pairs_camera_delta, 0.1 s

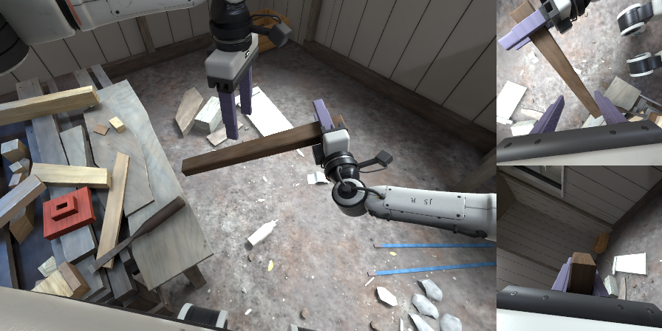R 183 -142 617, -6 -79 61, 27 58 77, 30. L -19 -99 527, 4 63 77, -34 74 -59, 75. Base. Head 10 52. Camera 1042, 0 -62 -79

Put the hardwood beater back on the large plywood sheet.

R: position x=+0 y=-1 z=-1 rotation rx=-0.5 ry=-1.0 rz=+0.7 grip=-29 | L: position x=+20 y=-1 z=+2 rotation rx=+0.5 ry=-7.1 rz=-5.9 | base forward=+0 left=+0 turn_left=+0.0
